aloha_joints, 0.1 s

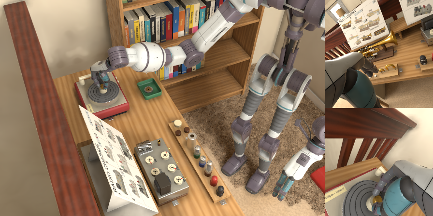R joints 30 23 11 89 -18 -102 63, 643 -609 140, 2 1 -100, 6 -100 0, 14, tips 21 38 153, 34 72 154, 9 72 154. L joints 61 78 -71 125 43 -58 58, 556 356 213, 0 0 -100, -100 0 0, 119, tips 21 14 152, 30 -130 154, 6 -130 154. Torso joints 569. Base. Camera 1369 478 1404, -48 -45 -75, -68 73 0
[1.063, 1.357, -1.235, 2.183, 0.757, -1.020, 1.021, 1.00, 0.021, 0.014, 0.152, 0.030, -0.130, 0.154, 0.006, -0.130, 0.154, 0.532, 0.398, 0.190, 1.558, -0.318, -1.784, 1.097, 0.11, 0.021, 0.038, 0.153, 0.034, 0.072, 0.154, 0.009, 0.072, 0.154, 0.569, 0.000, 0.000, 0.000]

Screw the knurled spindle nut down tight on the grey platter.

[1.063, 1.357, -1.235, 2.183, 0.757, -1.019, 1.021, 1.00, 0.021, 0.013, 0.152, 0.030, -0.130, 0.154, 0.006, -0.130, 0.154, 0.677, 0.317, 0.214, 1.368, -0.558, -1.980, 1.424, 0.00, 0.023, 0.055, 0.148, 0.032, 0.064, 0.152, 0.008, 0.063, 0.151, 0.569, 0.000, 0.000, 0.000]
